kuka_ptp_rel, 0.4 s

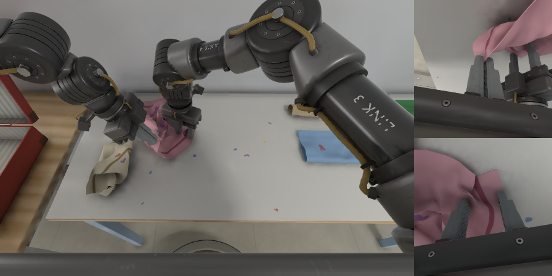R joints 98 -18 -122 67 -60 20 22, 526 76 21, 0 0 -100, -40 -91 0, 40. L joints 104 42 -105 129 -54 6 87, 423 147 132, 0 -42 -91, 100 -1 0, 2. Torso joints 643. Base. Head 0 55. Camera 122 0 567, 57 0 -82, 0 -100 0

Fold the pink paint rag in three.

R: PTP_REL {A1 -0.51, A2 -0.07, A3 0.01, A4 -0.46, A5 -0.11, A6 -0.27, A7 -0.35}
L: GRIP(2.9)
